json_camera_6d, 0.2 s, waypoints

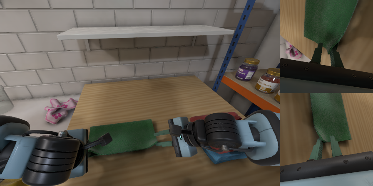R 68 168 446, -65 35 68, -16 -93 33, 22. L -179 190 417, -11 35 93, 14 93 -33, 22. Base. Head -9 34. Camera 1259, 0 -83 -57
{"right": {"position": [0.068, 0.168, 0.446], "rotation": [-0.746, -0.104, -0.657, -0.161, -0.930, 0.330], "gripper": 0.022}, "left": {"position": [-0.179, 0.190, 0.417], "rotation": [0.983, -0.096, 0.154, 0.143, 0.934, -0.329], "gripper": 0.022}, "base": [0.000, 0.000, 0.000], "head": [-0.151, 0.601]}

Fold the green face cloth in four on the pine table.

{"right": {"position": [0.068, 0.165, 0.446], "rotation": [-0.746, -0.103, -0.658, -0.161, -0.931, 0.329], "gripper": 0.022}, "left": {"position": [-0.179, 0.187, 0.418], "rotation": [0.984, -0.096, 0.153, 0.142, 0.934, -0.328], "gripper": 0.022}, "base": [0.000, 0.000, 0.000], "head": [-0.153, 0.601]}
